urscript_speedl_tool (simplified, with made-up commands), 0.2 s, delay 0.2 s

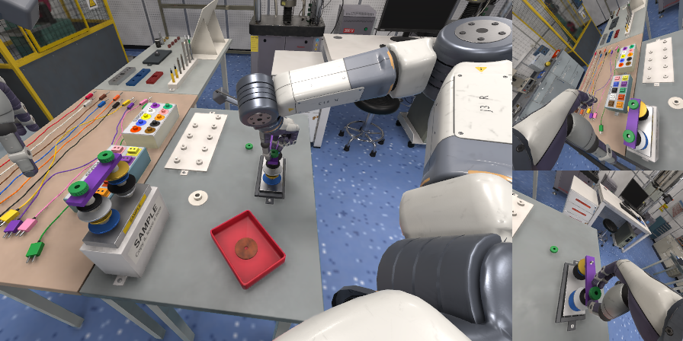R 44 400 479, -1 100 0, 54 0 84, 29, tips 15 25 124, 24 69 126, 7 69 125, -10 40 66, -21 39 59. L -327 210 267, 0 100 0, 58 0 -81, 96, tips 15 12 123, 21 -106 124, 4 -106 125, -13 -107 122, -28 -104 102. Base. Head -36 45. Camera 538, 0 70 71, 100 0 0

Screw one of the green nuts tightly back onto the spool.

right: speedl(in_tool([0.000, -0.001, 0.002, 0.00, -0.06, 0.95]), a=5)
right: rq_move(204)
right: set_thumb([0.000, 0.000, 0.000])
right: set_index([0.000, 0.000, 0.000])
right: set_middle([0.000, 0.000, 0.000])
right: set_ring([0.000, 0.000, 0.000])
right: set_little([0.000, 0.000, 0.000])
left: speedl(in_tool([0.000, 0.000, 0.000, 0.00, 0.00, 0.00]), a=5)
left: rq_move(0)
left: set_thumb([0.000, 0.000, 0.000])
left: set_index([0.000, 0.000, 0.000])
left: set_middle([0.000, 0.000, 0.000])
left: set_ring([0.000, 0.000, 0.000])
left: set_little([0.000, 0.000, 0.000])
set_base([0.000, 0.000, 0.00])
set_head([0.00, 0.00])
